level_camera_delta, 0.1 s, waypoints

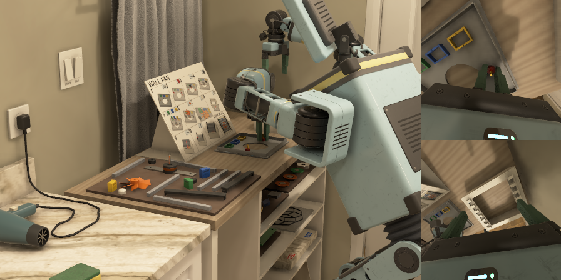R 256 492 2605, 0 100 0, 69 0 72, 110. L 193 687 2363, 1 100 0, 92 -1 39, 17. Base. Camera 706, 0 28 96, 100 0 0

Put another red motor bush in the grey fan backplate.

R500500500 L500500500500500500509 B500500500
